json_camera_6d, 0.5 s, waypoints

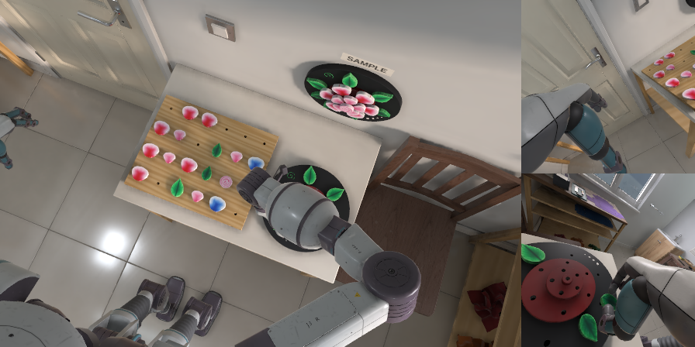R 67 163 1353, -2 21 98, 58 80 -16, 13, tips 24 34 133, 26 80 136, 9 56 79. L -706 -91 1227, 0 22 98, -36 91 -21, 119, tips 22 14 152, 30 -130 154, 6 -130 154. Base. Camera 1412, 0 -23 -97
{"right": {"position": [0.067, 0.163, 1.353], "rotation": [0.813, -0.566, 0.140, 0.582, 0.796, -0.164], "gripper": 0.013, "thumb": [0.024, 0.034, 0.133], "index": [0.026, 0.080, 0.136], "middle": [0.009, 0.056, 0.079]}, "left": {"position": [-0.706, -0.091, 1.227], "rotation": [0.932, 0.355, -0.076, -0.363, 0.908, -0.207], "gripper": 0.119, "thumb": [0.022, 0.014, 0.152], "index": [0.030, -0.130, 0.154], "middle": [0.006, -0.130, 0.154]}, "base": [0.000, 0.000, 0.000]}

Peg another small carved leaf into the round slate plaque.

{"right": {"position": [0.074, 0.168, 1.367], "rotation": [0.787, -0.602, 0.136, 0.618, 0.769, -0.167], "gripper": 0.000, "thumb": [0.025, 0.040, 0.131], "index": [0.027, 0.072, 0.132], "middle": [0.009, 0.055, 0.079]}, "left": {"position": [-0.706, -0.092, 1.227], "rotation": [0.932, 0.355, -0.076, -0.363, 0.908, -0.207], "gripper": 0.119, "thumb": [0.022, 0.014, 0.152], "index": [0.030, -0.130, 0.154], "middle": [0.006, -0.130, 0.154]}, "base": [0.000, 0.000, 0.000]}
